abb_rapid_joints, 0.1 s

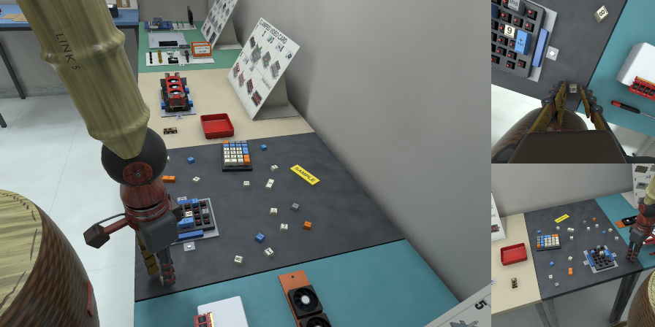R joints 2 0 49 122 -1 9 -19, 337 -10 36, 0 0 -100, 30 -95 0, 31. Torso joints 244. Camera 349 -346 552, 31 72 -62, 93 -37 5
MoveAbsJ [1.8,-0.1,48.9,121.9,-1.0,9.0,-18.5], vmax, fine, tool0;
g_MoveTo 31.0;
Set_torso [244.1];

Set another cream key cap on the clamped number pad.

MoveAbsJ [1.8,0.9,49.7,121.0,-1.1,8.1,-18.0], vmax, fine, tool0;
g_MoveTo 10.0;
